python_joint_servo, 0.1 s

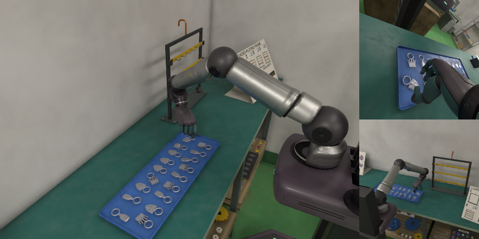R joints 5 68 -26 59 -147 -92 5, 553 -127 822, 5 -2 -100, -79 60 -5, 23, tips 17 20 106, 17 73 107, 6 44 74, -10 40 66, -22 39 60. Torso joints 675. Base. Camera 148 719 1496, 40 -74 -54, -89 -46 -1
arm.servo_j([0.080, 1.190, -0.457, 1.034, -2.564, -1.604, 0.081])
arm.gripper.move(0.023)
arm.move_thumb(0.017, 0.020, 0.106)
arm.move_index(0.017, 0.073, 0.107)
arm.move_middle(0.006, 0.044, 0.074)
arm.move_ring(-0.010, 0.040, 0.066)
arm.move_little(-0.022, 0.039, 0.060)
torso.move(0.675)
base.move(0.000, 0.000, 0.000)

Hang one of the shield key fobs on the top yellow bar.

arm.servo_j([0.104, 1.274, -0.455, 0.915, -2.566, -1.690, 0.101])
arm.move_thumb(0.016, 0.020, 0.106)
arm.move_index(0.016, 0.073, 0.107)
arm.move_middle(0.006, 0.044, 0.075)
arm.move_little(-0.021, 0.039, 0.060)
